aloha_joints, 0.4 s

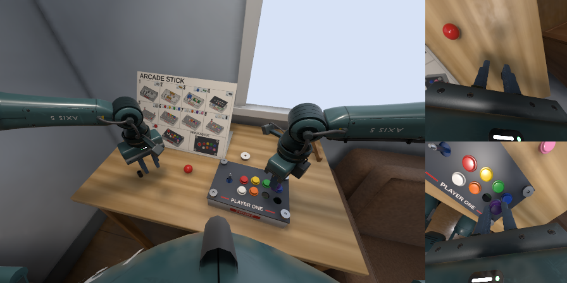R joints 103 48 -111 124 -90 76 33, 366 -175 116, 0 -1 -100, 66 -75 1, 22. L joints 103 48 -117 110 -88 71 -81, 428 212 92, 0 -1 -100, -64 77 0, 27. Torso joints 362. Base. Camera 112 2 514, 72 2 -69, 3 -100 0
[1.790, 0.840, -2.034, 1.921, -1.527, 1.238, -1.405, 0.25, 1.792, 0.838, -1.941, 2.161, -1.564, 1.329, 0.569, 0.20, 0.362, 0.000, 0.000, 0.000]

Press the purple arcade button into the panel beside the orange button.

[1.790, 0.840, -2.034, 1.921, -1.528, 1.237, -1.405, 0.24, 1.731, 0.768, -1.955, 2.167, -1.629, 1.285, 0.660, 0.14, 0.362, 0.000, 0.000, 0.000]
